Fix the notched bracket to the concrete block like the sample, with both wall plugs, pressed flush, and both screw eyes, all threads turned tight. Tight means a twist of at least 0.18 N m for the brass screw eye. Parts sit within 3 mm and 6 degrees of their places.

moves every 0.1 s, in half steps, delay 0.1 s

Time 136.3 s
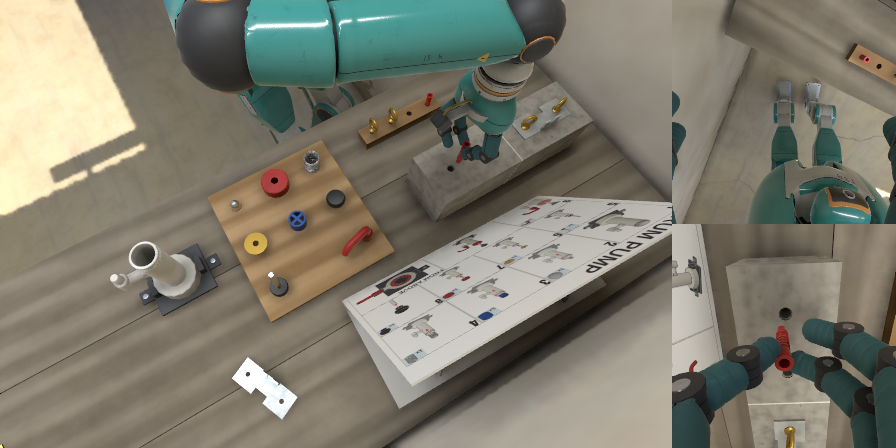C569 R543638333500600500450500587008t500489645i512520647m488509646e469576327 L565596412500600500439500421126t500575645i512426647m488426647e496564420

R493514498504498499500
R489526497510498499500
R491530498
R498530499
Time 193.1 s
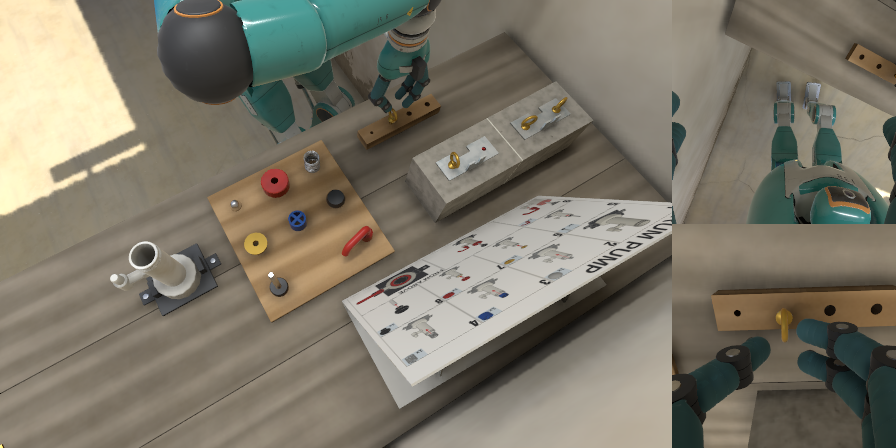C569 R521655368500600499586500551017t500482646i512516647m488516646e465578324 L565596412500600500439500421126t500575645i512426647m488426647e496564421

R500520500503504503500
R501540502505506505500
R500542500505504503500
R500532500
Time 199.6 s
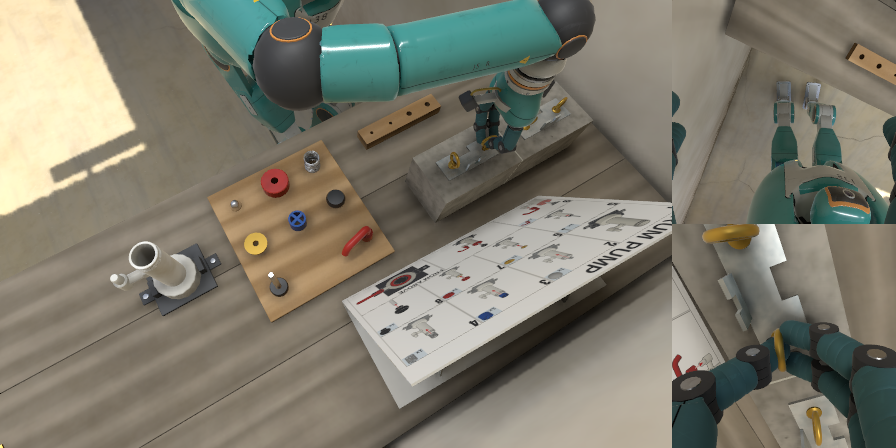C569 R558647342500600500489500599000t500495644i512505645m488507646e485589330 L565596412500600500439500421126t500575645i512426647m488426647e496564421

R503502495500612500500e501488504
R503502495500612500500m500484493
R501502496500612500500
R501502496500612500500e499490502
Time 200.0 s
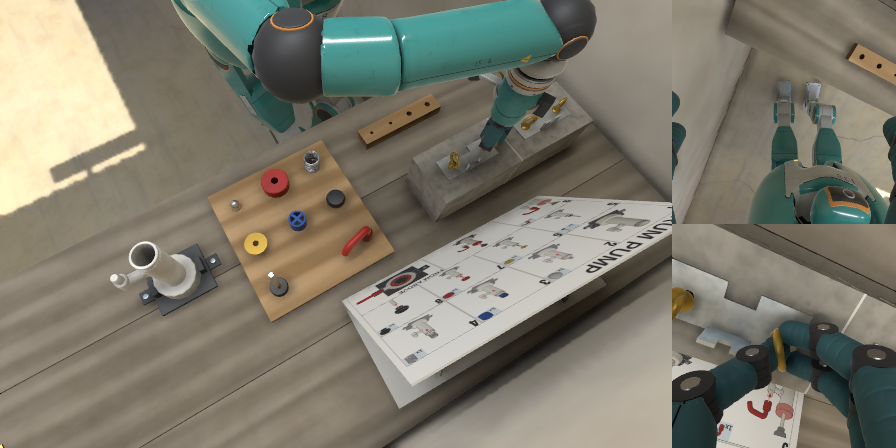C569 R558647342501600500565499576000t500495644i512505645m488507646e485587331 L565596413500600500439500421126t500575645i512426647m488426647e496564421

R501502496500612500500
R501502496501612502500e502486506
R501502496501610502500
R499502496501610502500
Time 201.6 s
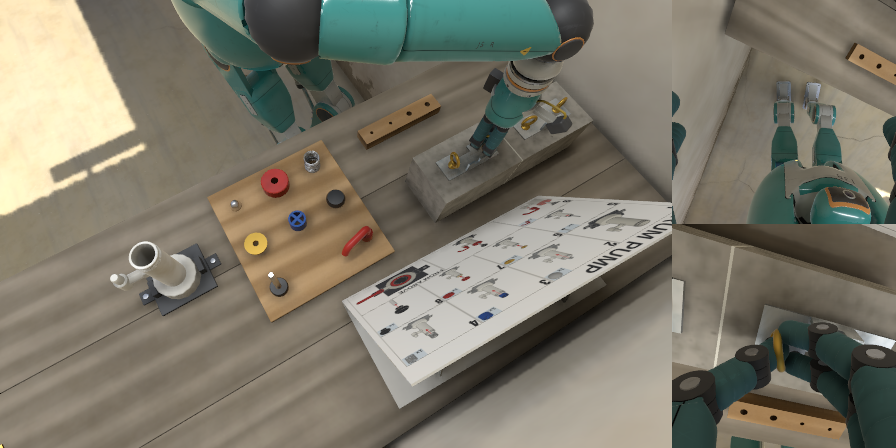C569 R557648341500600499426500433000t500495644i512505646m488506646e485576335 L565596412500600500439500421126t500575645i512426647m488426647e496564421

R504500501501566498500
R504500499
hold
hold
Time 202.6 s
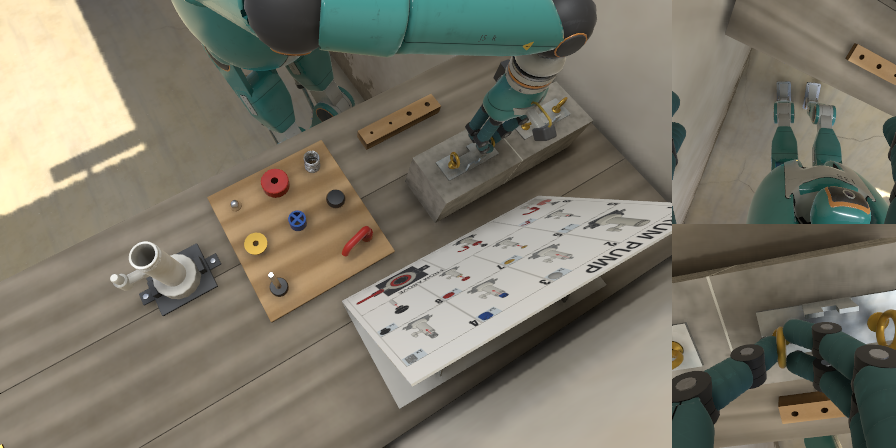C569 R558646341501600499409500459001t500490646i512508647m488509646e485574336 L565596412500600500439500421126t500575645i512426647m488426647e496564421

R498490501500434500500t500492499i500509499m500508500e497502497
R500498500500408500500t500493500i500507501m500506501e498508494
R500502500498396501500
R500500500498394501500t500499501
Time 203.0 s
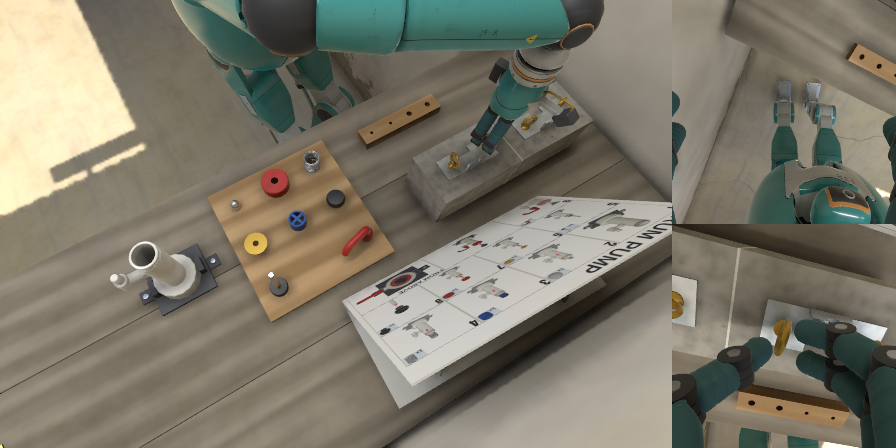C569 R558643341501600500437500422016t500483645i512516646m488516646e484574336 L565596412500600500439500421126t500575645i512426647m488426647e496564421

R501502502500394500500
R500500500500394500500e496512493
R500500500498392501500
R500500500498392501500
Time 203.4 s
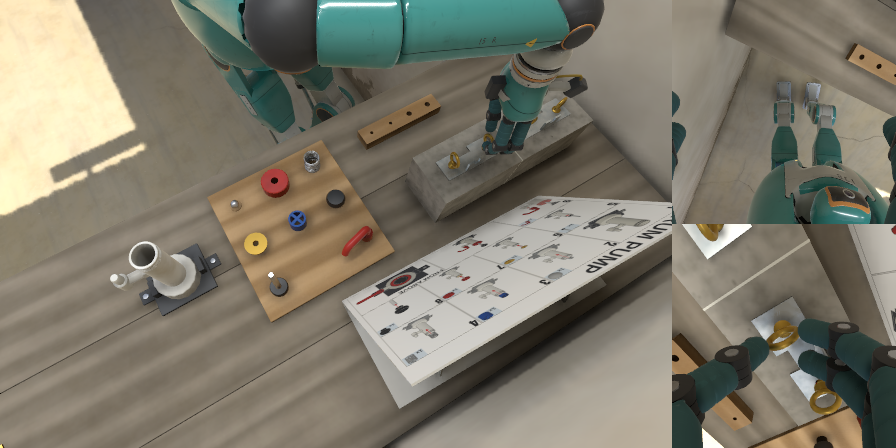C569 R558643341501600500511500401018t500482646i512517647m488517647e484578334 L565596412500600500439500421126t500575645i512426647m488426647e496564421

R501500502500394500500e501512496
R500502500500394500500
R500500500498392501500
R500504500498394501500e501512496
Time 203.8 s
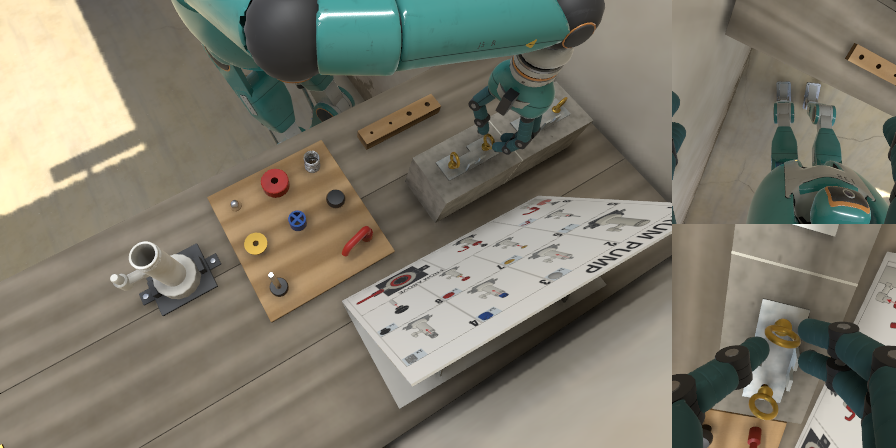C569 R558643341501600500579499438018t500482646i512517647m488517647e484580333 L565596412501600500439500421126t500575645i512426647m488426647e495564421

R500500500500394500500
R500500500500394500500
R500498500498394501500e499508498
R500500500498394501500
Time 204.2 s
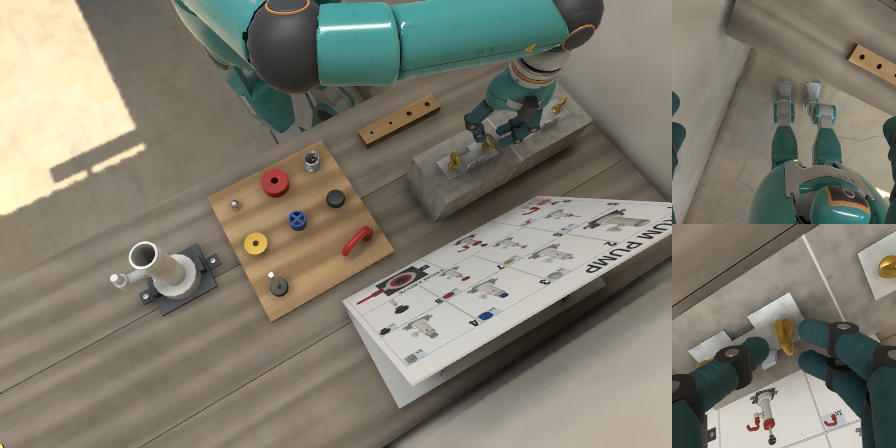C569 R558643341501600500599499513018t500482646i512517647m488517647e484584331 L565596412500600500439500421126t500575645i512426647m488426647e496564421

R500500500500392500500
R500502500500392500500e501508498
R500500500498394499500
R500500500498394499500
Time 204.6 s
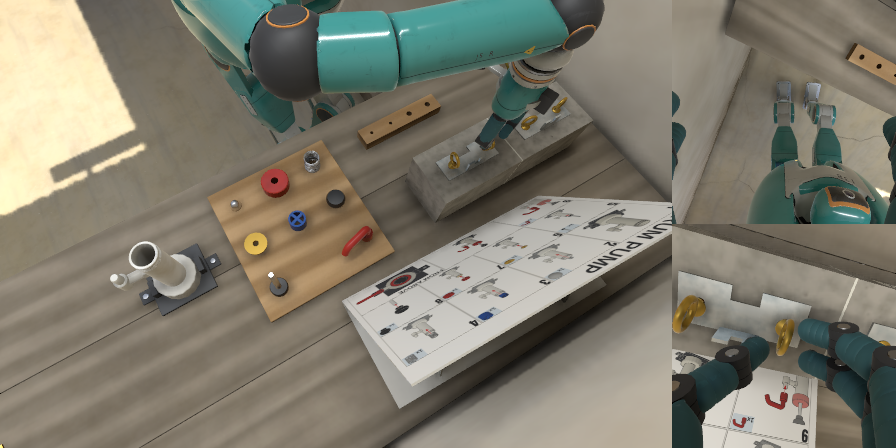C569 R558643341501600500561500580018t500482646i512517647m488517647e484586331 L565596412500600500439500421126t500575645i512426647m488426647e496564421

R500500500498394501500e502506499
R500500500498394501500
R501500502500394500500
R500502500500394500500
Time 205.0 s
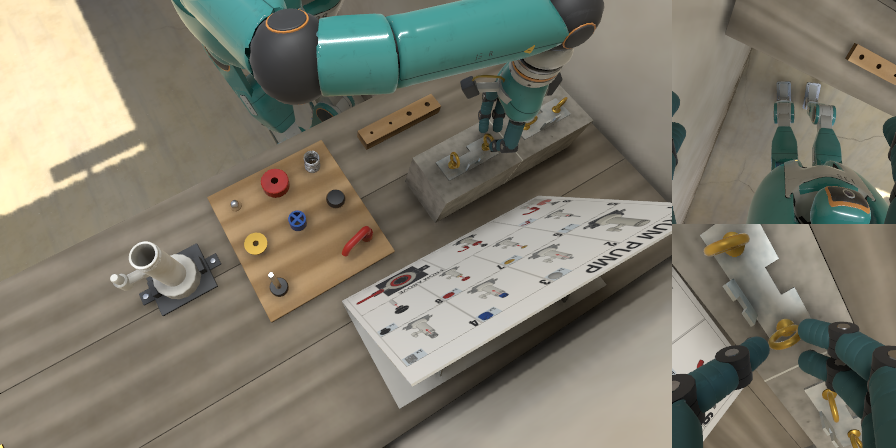C569 R558643341501600499486501599018t500482646i512517647m488517647e484587330 L565596412500600500439500421126t500575645i512426647m488426647e496564421

R502500499498392501500e504506501
R500500500498392501500
R500500500498394501500
R500502500499398498500e501508498
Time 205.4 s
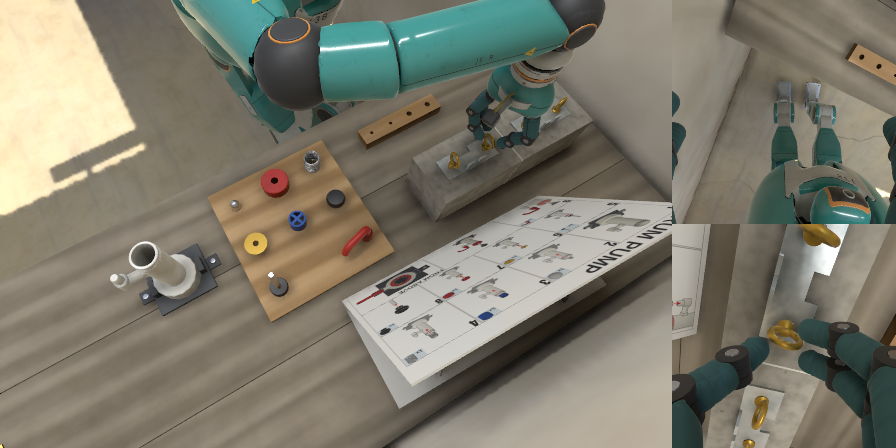C569 R558643341501600500414501551018t500482646i512517647m488517647e485590330 L565596412500600500439500421126t500575645i512426647m488426647e496564421

R500510500500422500500
R500518500500450500500
R500514500500476500500
R500506500
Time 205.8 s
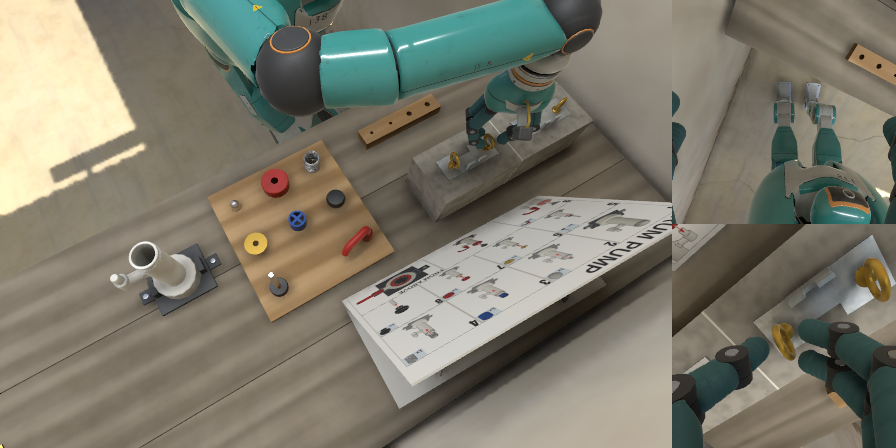C569 R558645341501600500400501505018t500482646i512517647m488517647e485592330 L565596412500600500439500421126t500575645i512426647m488426647e496564421

hold
hold
Rt500509500i500492500m500492500
Rm500490498
Ri500492500m500489498
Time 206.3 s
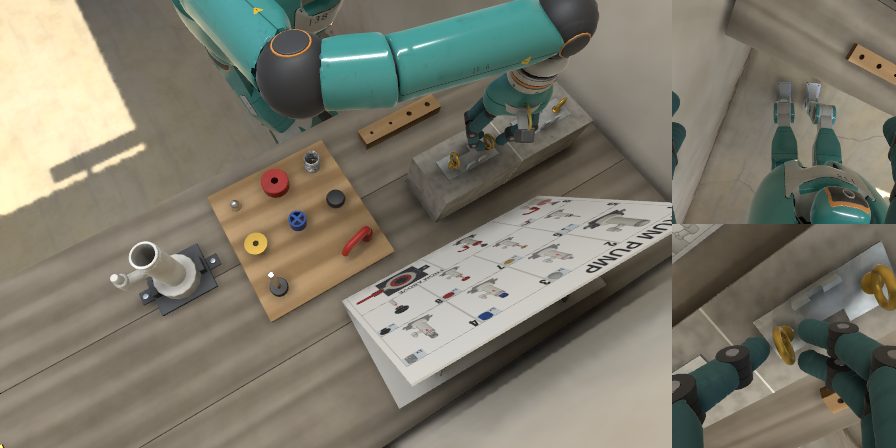C569 R558646341501600500400501502015t500483646i512516647m488516647e485592330 L565596412500600500439500421126t500575645i512426647m488426647e496564421

Rm500488496
Rt500505499m500488496
Rt500506499
Rt500506498
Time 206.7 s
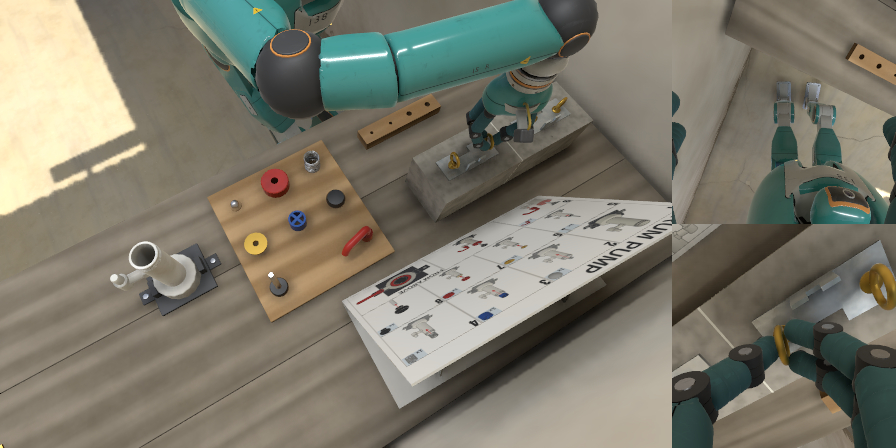C569 R558646342500600500400500502002t500490646i512508647m488509646e485592329 L565596412500600500439500421126t500575645i512426647m488426647e496564421

hold
Rt500505497i500499499
Rt500504496
hold
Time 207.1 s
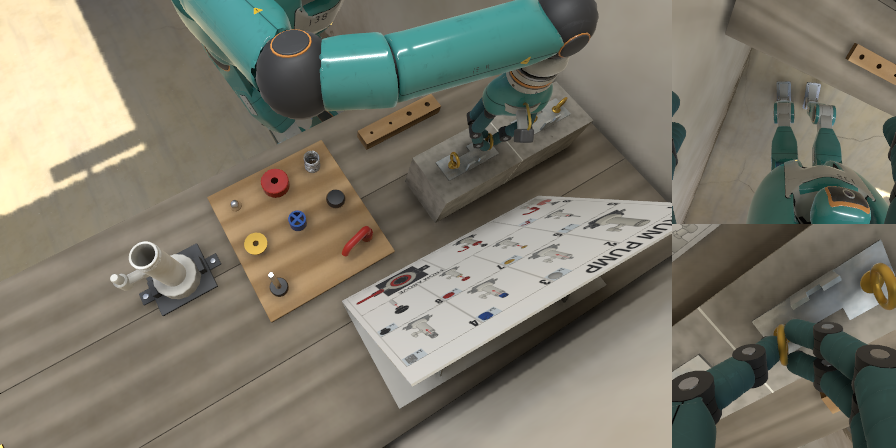C569 R558646342500600500400500502000t500492646i512509647m488508646e485592330 L565596412500600500439500421126t500575645i512426647m488426647e496564421

hold
R500496500500546500500e496488501
R500496500500592500500
R500496500500610500500
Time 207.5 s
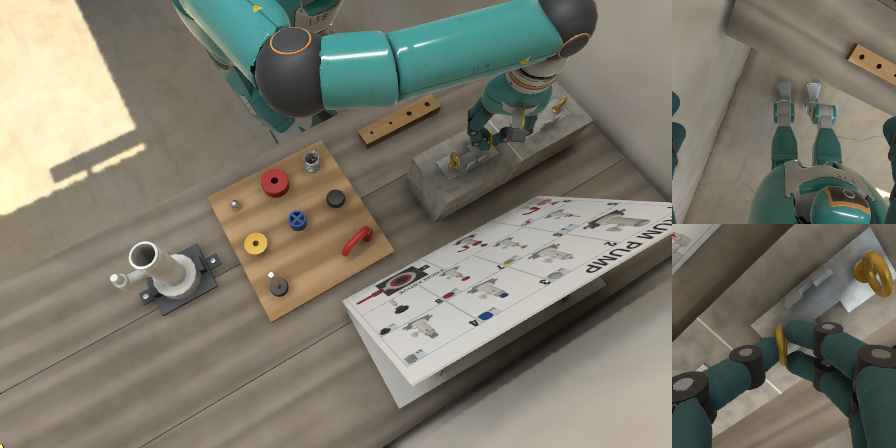C569 R558646342500600500403500524000t500491644i512508646m488508646e485592330 L565596412500600500439500421126t500575645i512426647m488426647e496564421

R499496498500612500500t500500502
R499496498500612500500t500500503e499486502
R501498498500612500500t500501503
R501500498500612500500t500503501
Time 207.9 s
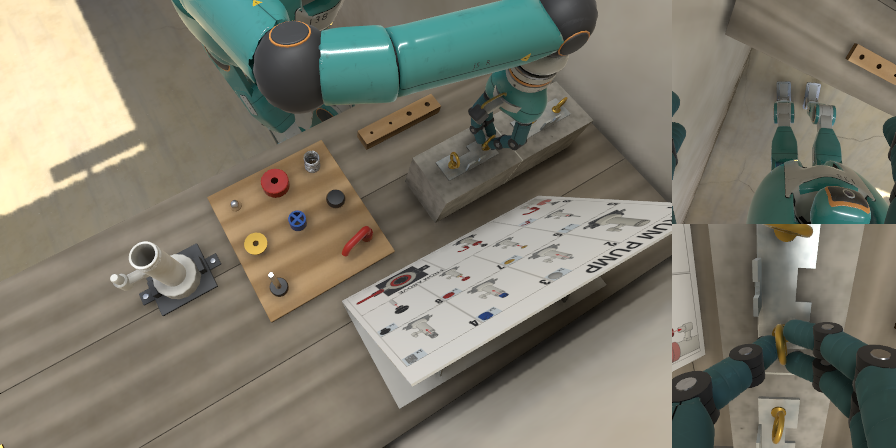C569 R558646342501600499452501588002t500489647i512508646m488508646e484590330 L565596412500600500439500421126t500575645i512426647m488426647e496564421

R499502498502612501500t500505498e503490503
R499502498502612501500t500505496
R499500498500612500500
R499500498500614500500t500500498e501492502
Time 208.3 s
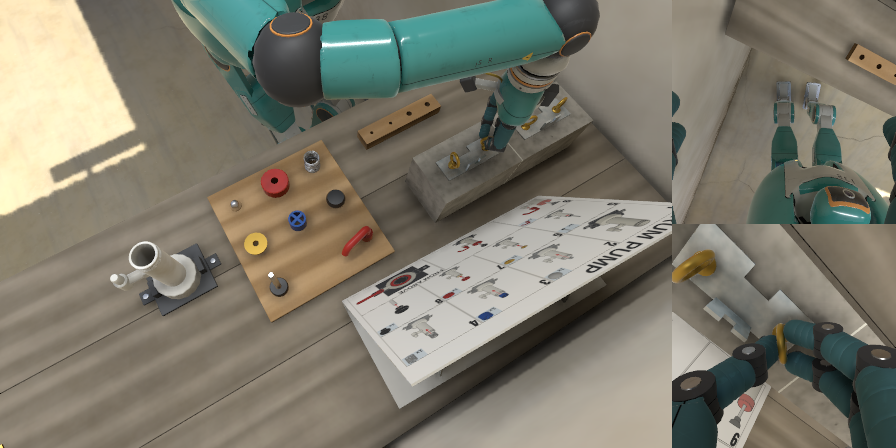C569 R558646342501600500542500591000t500491646i512508646m488507646e485588330 L565596412500600500439500421126t500575645i512426647m488426647e496564421

R499500498500612500500t500500497i500500501
R499500498501612502500t500501497e502486506
R498500499501612502500t500503497
R498500499502612499500t500505498
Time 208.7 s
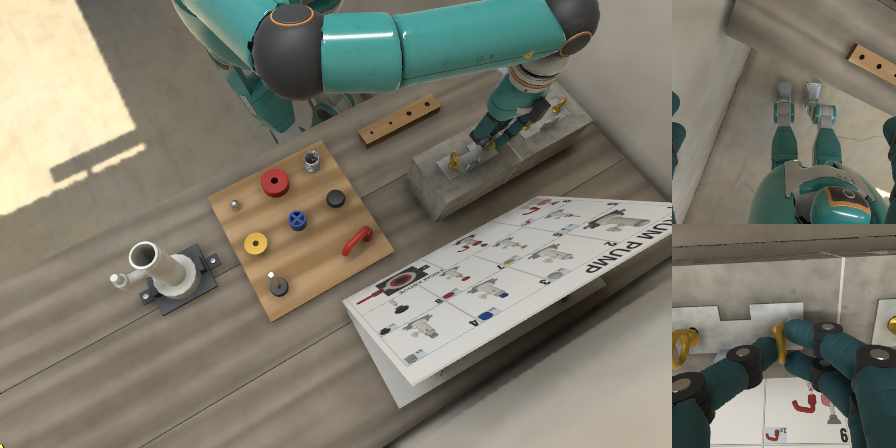C569 R558646342500600499592500540002t500489645i512508647m488507646e485586331 L565596412500600500439500421126t500575645i512426647m488426647e496564421

R498500499502612499500t500507499i500500499e499488502
R498500501500612500500
R500500500500612500500
R500502500502612499500e499486504
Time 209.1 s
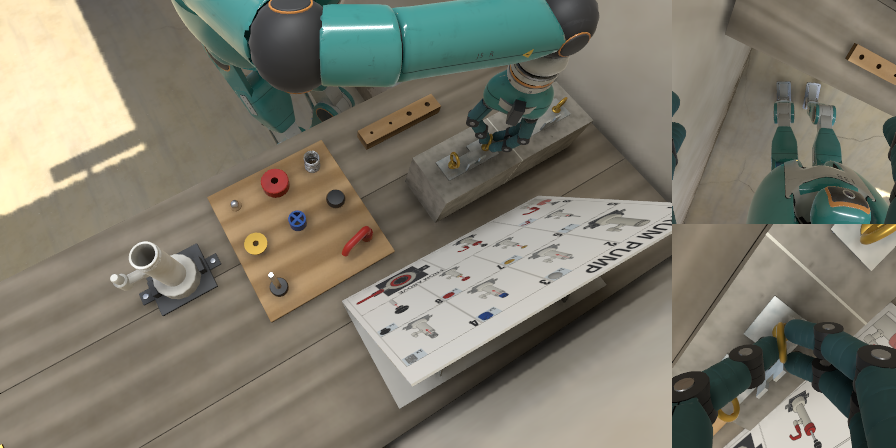C569 R558646341501600499587499450000t500490645i512509647m488507646e485583332 L565596412500600500439500421126t500575645i512426647m488426647e496564421

R500500500502612499500
R500500500500610500500t500501500
R500500500500610500500e500484506
R500500500502612499500t500503499
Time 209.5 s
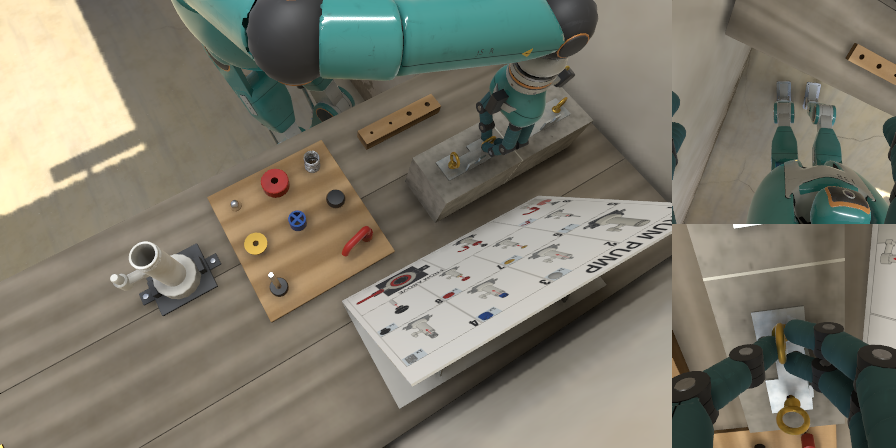C569 R558646341501600499522499402001t500489646i512509646m488507645e485580333 L565596412500600500439500421126t500575645i512426647m488426647e496564421

R501500502502612499500t500504498
R501498502500612500500t500506497e504484509
R501500502500612500500t500507497
R500500500502612499500e503480510
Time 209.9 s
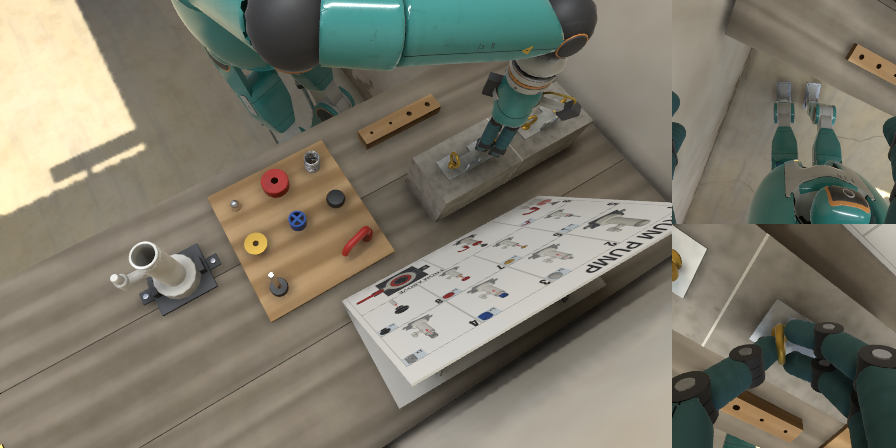C569 R557646341500600499452499412000t500490646i512509646m488506645e485578334 L565596412500600500439500421126t500575645i512426647m488426647e496564421

R500500500502604499500
R502498499500568500500
Rt500501500i500499500
Ri500498500
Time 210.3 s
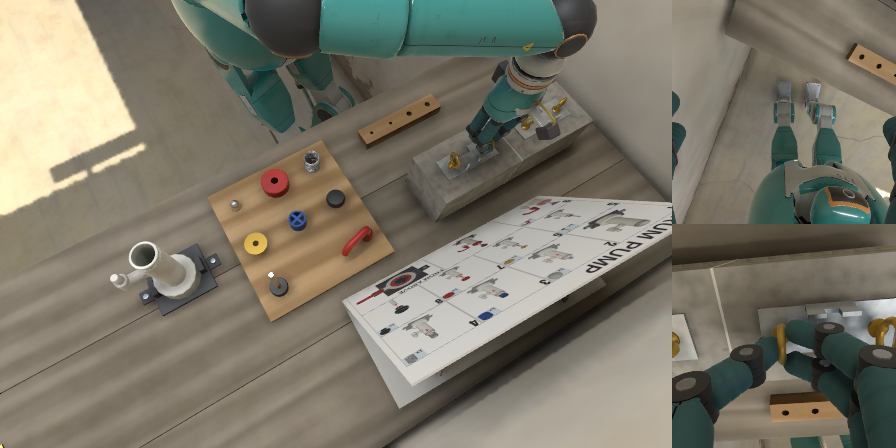C569 R557647342500600500410500456000t500491646i512509646m488507645e485575336 L565596412500600500439500421126t500575645i512426647m488426647e496564421

Rt500502499i500497500
Rt500502499i500498500m500495498
R502498499t500501500i500499500m500498500
R502494499t500499500i500502500m500501500
R502490499500488500500t500498500i500503500m500502500
R500490500500476500500t500497499i500504499m500503499
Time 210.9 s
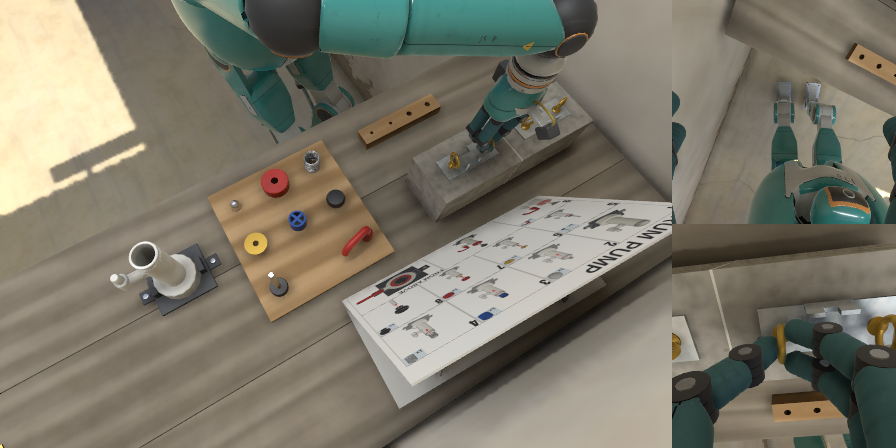C569 R557646342500600500410500456002t500489647i512509647m488508646e485574336 L565596412500600500439500421126t500575645i512426647m488426647e496564421

R500492500500468500500t500496500i500505500m500504500
R498492499500458500500t500494500i500506500m500507501
R499494498500432500500t500495500m500506501
R500498500500404500500e498510494
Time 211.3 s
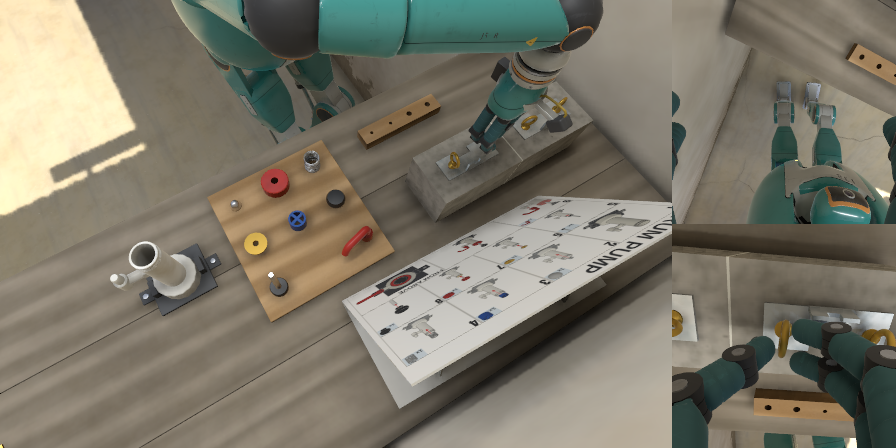C569 R558644341500600500423500436012t500484646i512514647m488512646e485575335 L565596412500600500439500421126t500575645i512426647m488426647e496564421

R500500500500390500500t500499499m500503500
R498500501498388501500
R500502500498388501500e501512496
R500500500500388500500
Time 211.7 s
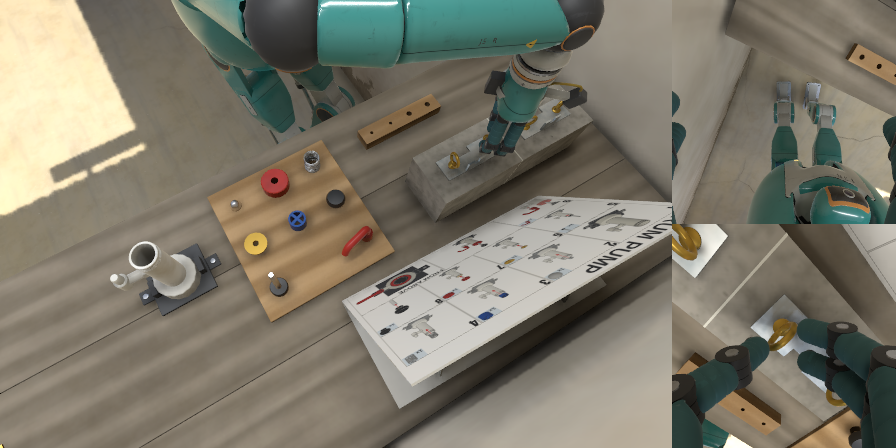C569 R557644341500600499499499400018t500482645i512517647m488517646e484579334 L565596412500600500439500421126t500575645i512426647m488426647e496564421

R501500502500388500500
R500504500500388500500e500516494
R500500500500388500500
R500498500500388500500
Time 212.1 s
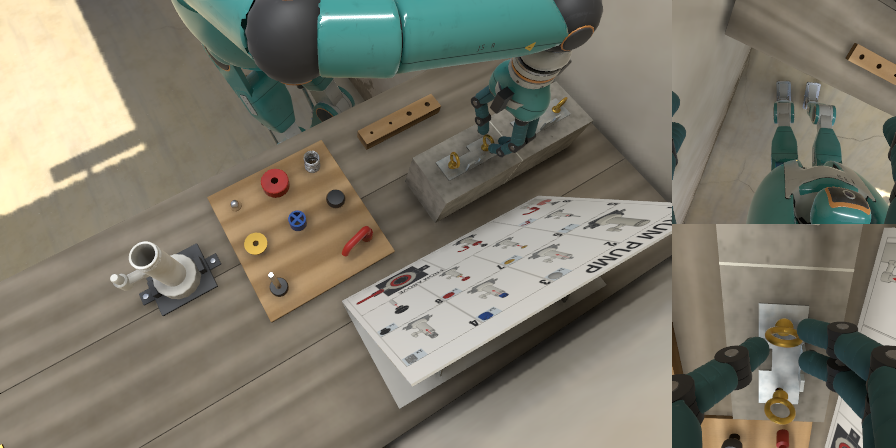C569 R558644341500600500573500432018t500482645i512517647m488517646e484582332 L565596412500600500439500421126t500575645i512426647m488426647e496564421

R500500500500388500500e499510496
R500500500498388501500
R500500500498388501500
R501500502500388500500e499506498
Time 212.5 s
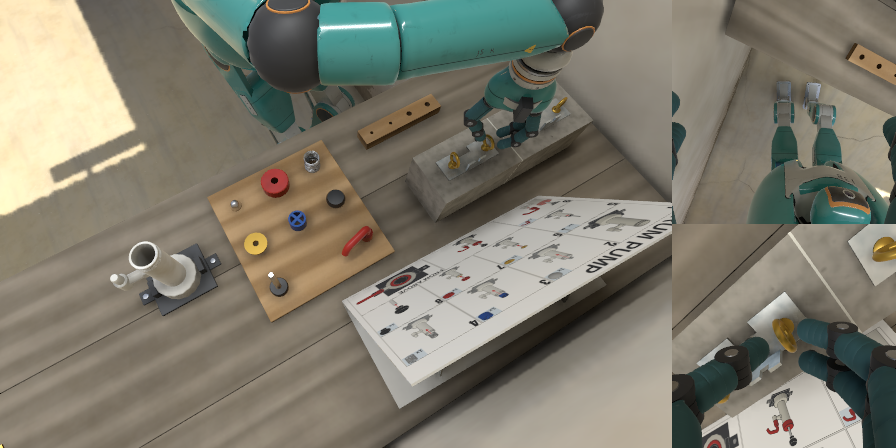C569 R557644341500600500600500498018t500482645i512517647m488517646e484584332 L565596412500600500439500421126t500575645i512426647m488426647e496564421

R500500500500388500500
R500500500500388500500
R500500500500388500500
R500500500500388500500e499508498
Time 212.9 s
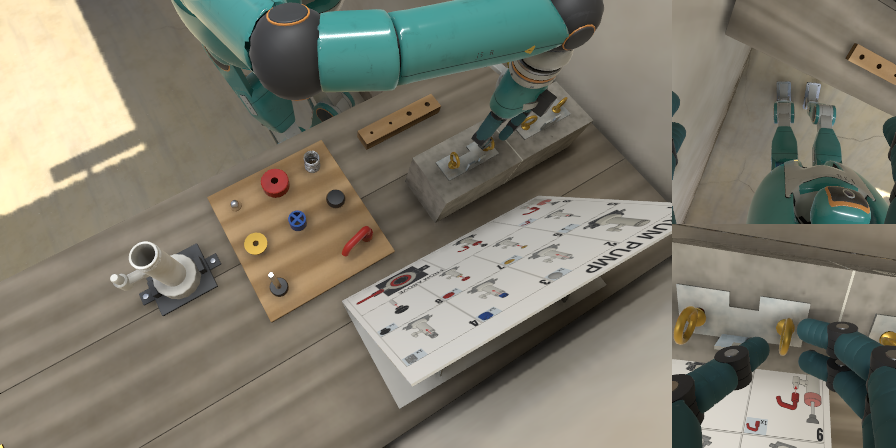C569 R558644341500600500569500573018t500482645i512517647m488517646e484586331 L565596412500600500439500421126t500575645i512426647m488426647e496564421

R500500500499388498500
R500500500499388498500
R500502500498388501500e502506499
R500500500498386501500
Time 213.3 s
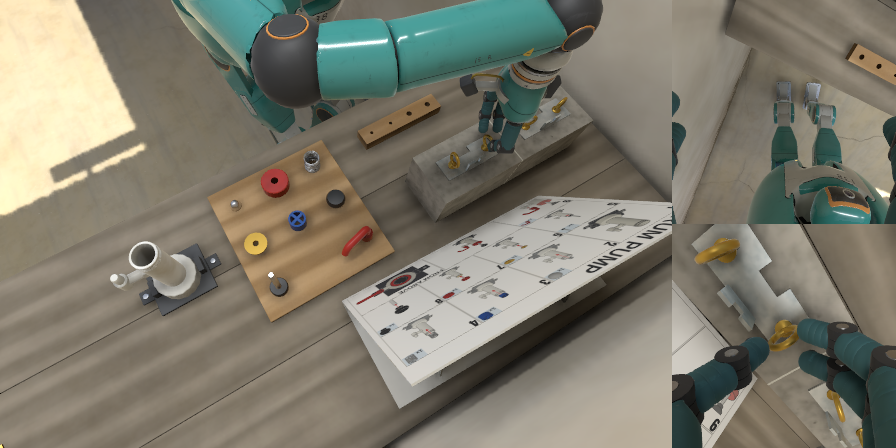C569 R557644341501600500493500600018t500482645i512517647m488517646e484589330 L565596412500600500439500421126t500575645i512426647m488426647e496564421

R501500502500388500500
R500500500500388500500e502506499
R500500500498386499500
R500500500499392498500
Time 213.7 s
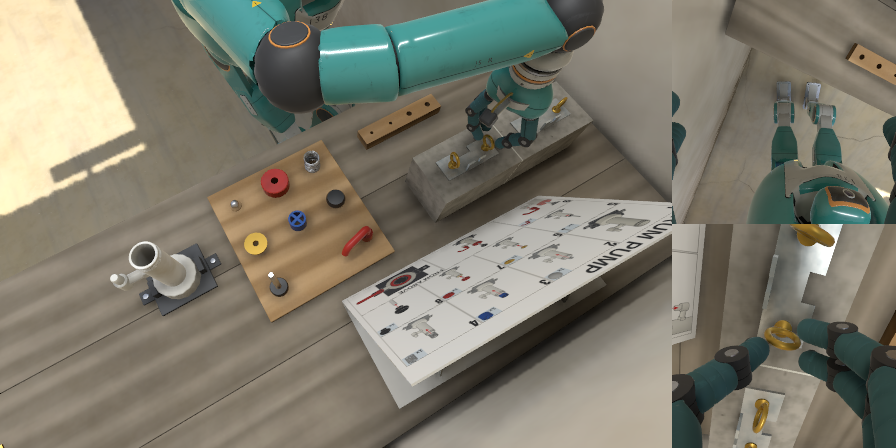C569 R558644342500600500421500561018t500482645i512517647m488517646e485590330 L565596412500600500439500421126t500575645i512426647m488426647e496564421

R500512500500418500500
R500520500500448500500
R500516500500474500500
hold
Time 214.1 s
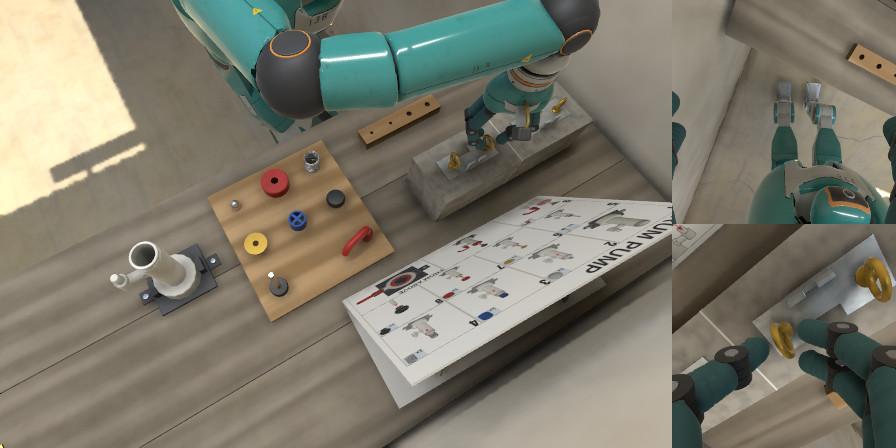C569 R558646342500600500400500505018t500482645i512517647m488517646e485593329 L565596412500600500439500421126t500575645i512426647m488426647e496564421

hold
hold
Rt500509500i500492500m500490499
hold
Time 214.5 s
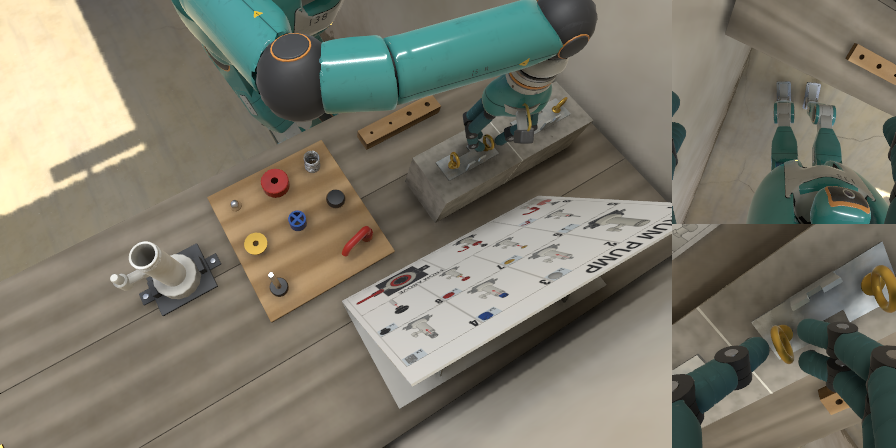C569 R558646342500600500400500501018t500482645i512516647m488517646e485593329 L565596412500600500439500421126t500575645i512426647m488426647e496564421

Rm500490498
Rt500504500i500496499m500489497
Rt500506499m500489496
Rt500508499
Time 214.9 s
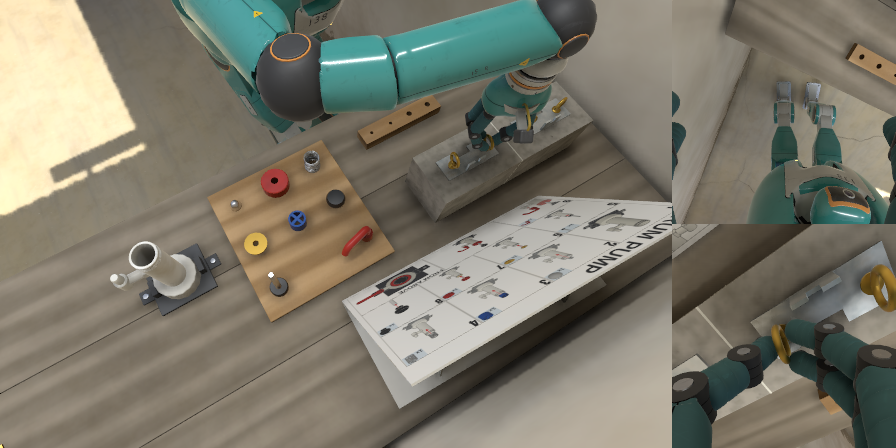C569 R557646342500600500400500501003t500489646i512509647m488509646e485593329 L565596412500600500439500421126t500575645i512426647m488426647e496564421

Rt500509498
hold
Rt500507496
Rt500506495
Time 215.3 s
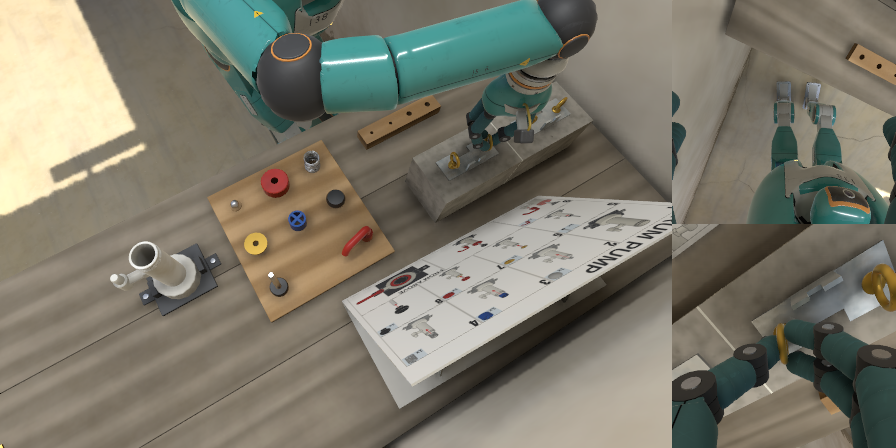C569 R558647342500600500400500501000t500492646i512508646m488508646e485593329 L565596412500600500439500421126t500575645i512426647m488426647e496564421

hold
hold
R499498498500544500500e501488502
R499498498500586500500
R499498498500604500500t500499501
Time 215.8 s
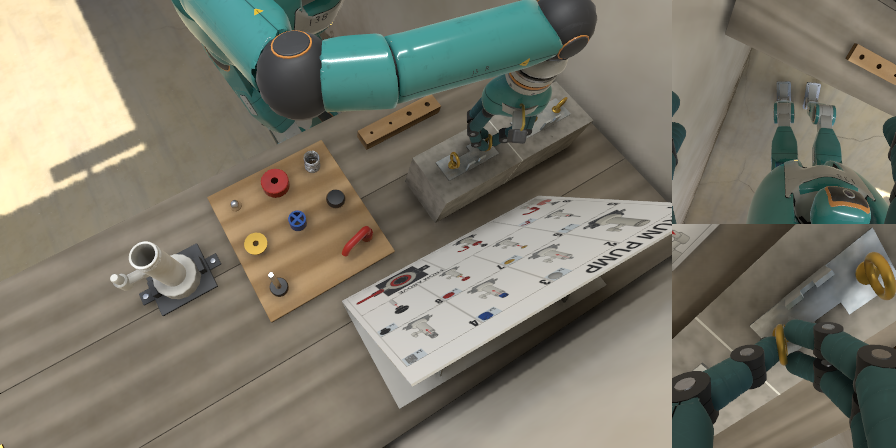C569 R558647342500600500405500531000t500491645i512508646m488508646e485592329 L565596412500600500439500421126t500575645i512426647m488426647e496564421

R499498498501606502500e499490502
R499498498501606502500t500499502
R499498498498606501500t500501501
R499500498500606500500t500503499
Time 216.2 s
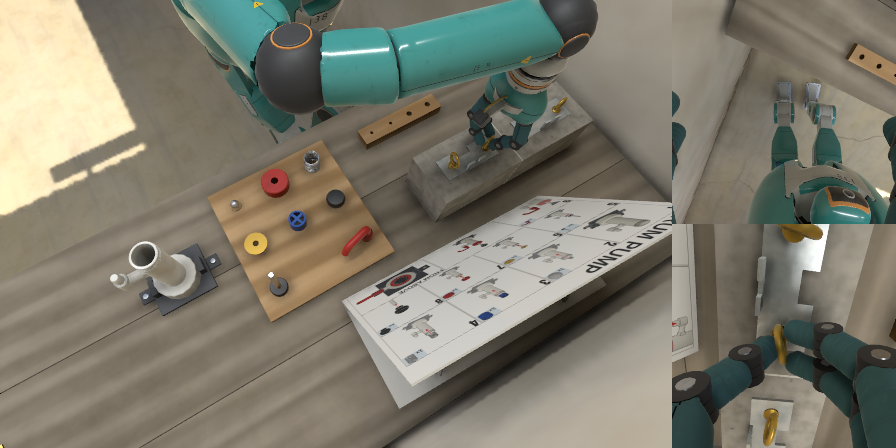C569 R558647342500600500445500583002t500489647i512508646m488508646e485591330 L565596413500600500439500421126t500575645i512426647m488426647e496564421

R501500498500606500500t500505497e499488502
R501500496500608500500
R499500498500606500500
R499500498500606500500t500501499e499490502
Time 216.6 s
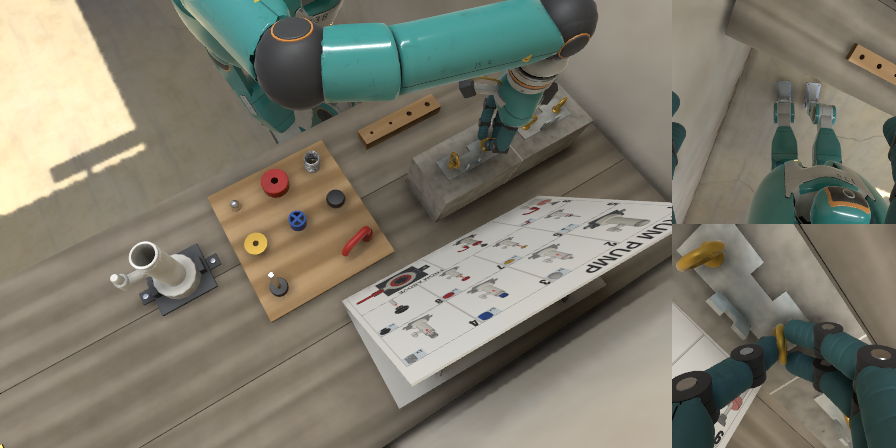C569 R558647342500600500529500596000t500491646i512508646m488508646e485589330 L565596412500600500439500421126t500575645i512426647m488426647e496564421

R499500498501606502500
R498498499501606502500i500499501
R498500499500606500500t500503499e499486502
R498500499500606500500t500504498
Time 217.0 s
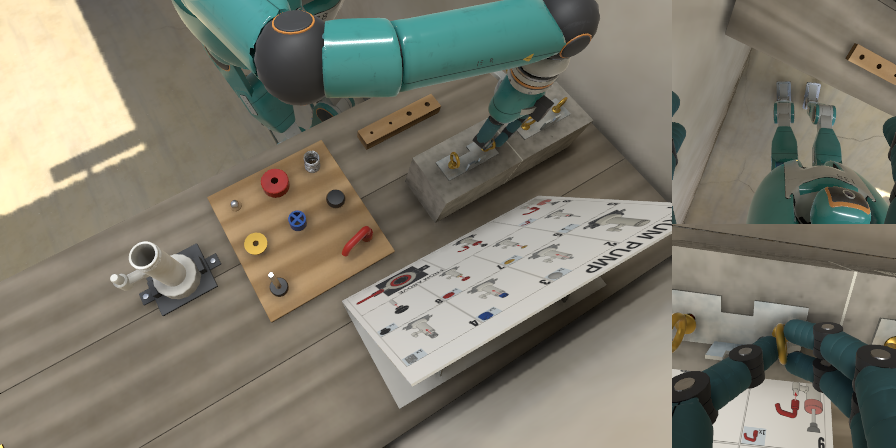C569 R558647342500600500583500556001t500490646i512508647m488508646e485588331 L565596412500600500439500421126t500575645i512426647m488426647e496564421

R498500499500606500500t500505498i500500499
R498500499500606500500
R498500501500606500500e501488504
R498500501502604499500
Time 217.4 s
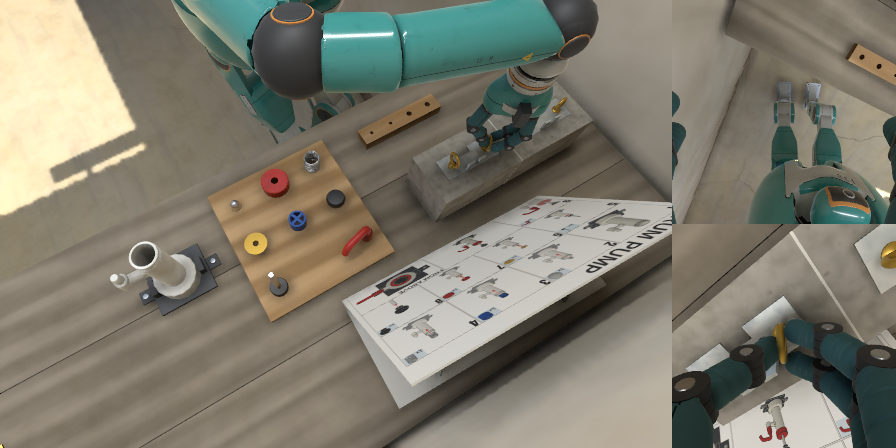C569 R558647341500600499598500482000t500491645i512508647m488508645e485586331 L565596412500600500439500421126t500575645i512426647m488426647e496564421

R498498501502604499500e499484504
R498500501500604500500
R500500500500604500500
R500500500500604500500t500501500
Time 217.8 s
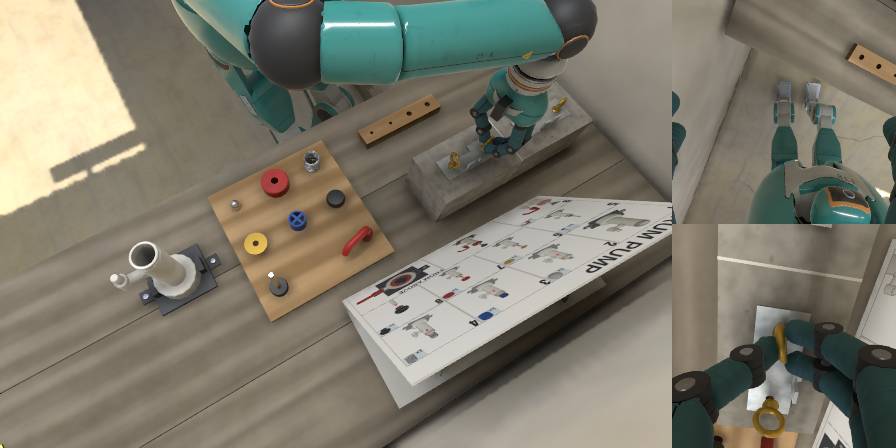C569 R558647341500600499550499413000t500490646i512508646m488507645e485582332 L565596412500600500439500421126t500575645i512426647m488426647e496564421

R500498500500604500500e500484506
R498500501500606500500t500502499
R499500502502604499500t500504498
R501500502502604499500t500506497e502484508
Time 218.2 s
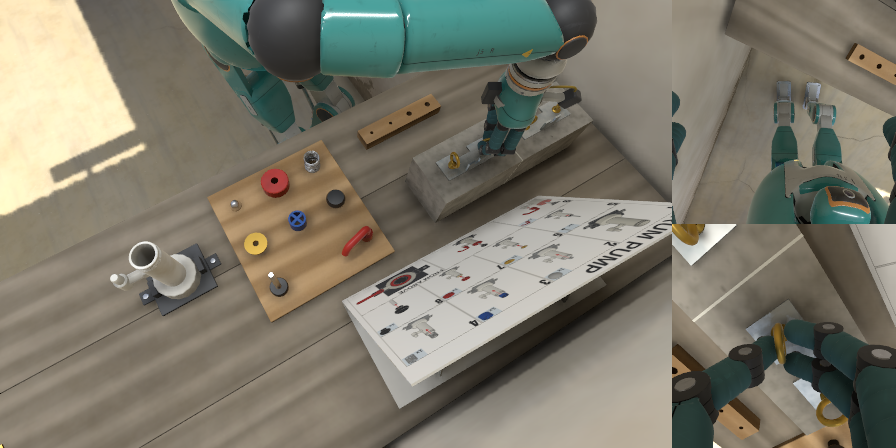C569 R557647341500600499484499401001t500489646i512508646m488507645e485580333 L565596412500600500439500421126t500575645i512426647m488426647e496564420

R500498500500606500500t500506497
R500498500500606500500
R500500500500598500500t500501500
R502498499500562500500t500502500
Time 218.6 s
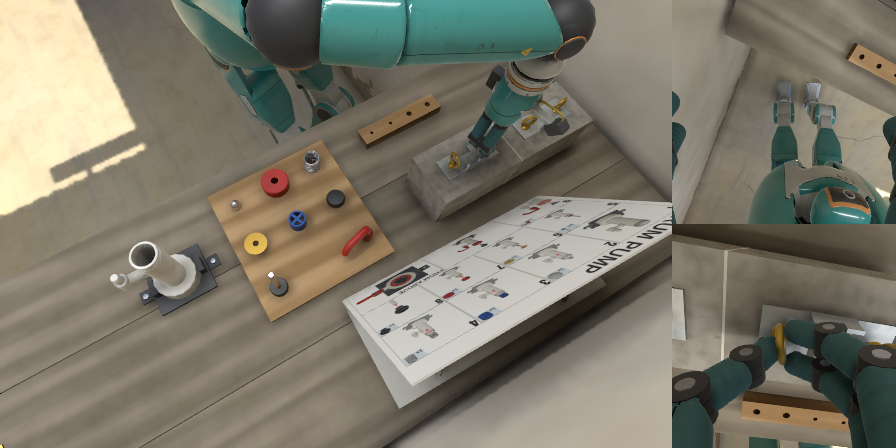C569 R557647342500600500420500440000t500490645i512508646m488507645e485577334 L565596412500600500439500421126t500575645i512426647m488426647e496564421

hold
Rt500504499
Rt500505498
Rt500504498m500495498
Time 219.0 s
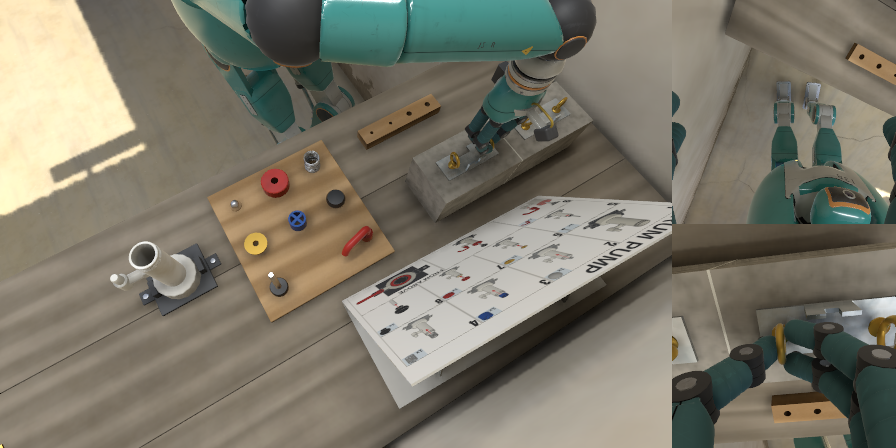C569 R557647342500600500410500456001t500490646i512508646m488507645e485577335 L565596412500600500439500421126t500575645i512426647m488426647e496564421

R499496498t500501499m500498499
R499494498t500499500i500501500m500501500
R501490498500488500500t500497500i500502500m500502500e501492504
R500488500500478500500t500497500i500504500m500503500
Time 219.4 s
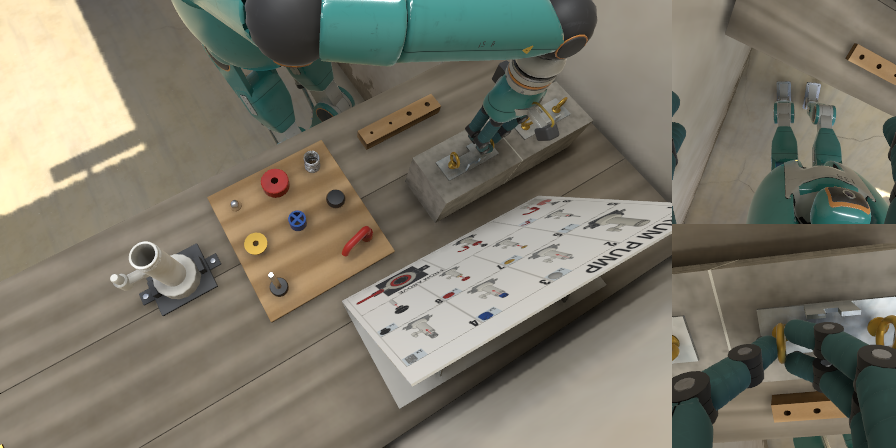C569 R558646341500600500412500453004t500488646i512509646m488508646e485576335 L565596412500600500439500421126t500575645i512426647m488426647e496564421

R498490501500468500500t500496500i500505500m500504500
R500492500500458500500t500494499i500507500m500507500
R500496500500432500500m500506501
R501500502500404500500t500498499e501510496
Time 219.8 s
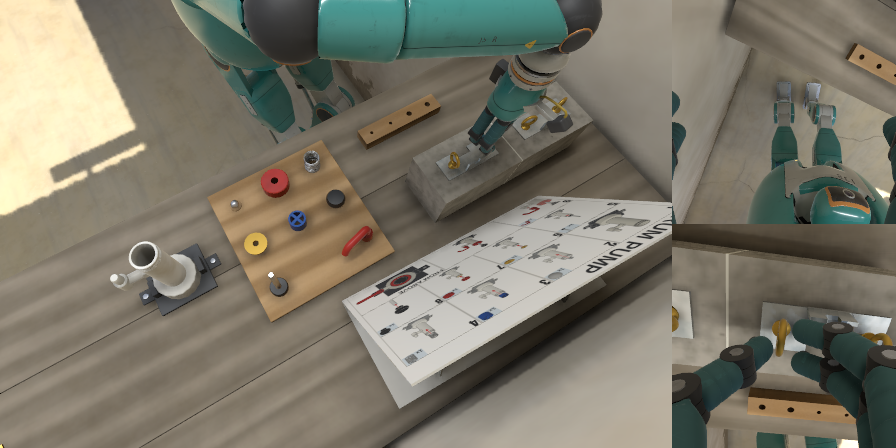C569 R557644341500600500427500432014t500483646i512515646m488513645e485576335 L565596412500600500439500421126t500575645i512426647m488426647e496564421

R500502500500390500500m500503501
R500500500500388500500
R499500498500388500500e498512494
R500500500500388500500
